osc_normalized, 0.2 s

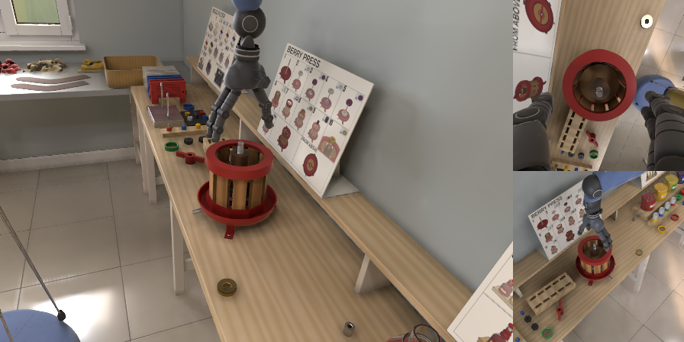R 771 -255 1061, 0 -1 -100, -100 -7 0, 152, tips 0 -90 178, 15 90 178, -15 89 179. Base. Camera 306 -1027 1452, 48 72 -50, 85 -52 8

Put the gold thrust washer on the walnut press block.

[0.000, 0.000, 0.000, 0.000, 0.000, 0.000, -1.00, 0.000, -0.007, -0.005, 0.000, 0.000, 0.000, 0.000, 0.000, 0.000, 0.000, 0.000, 0.000]
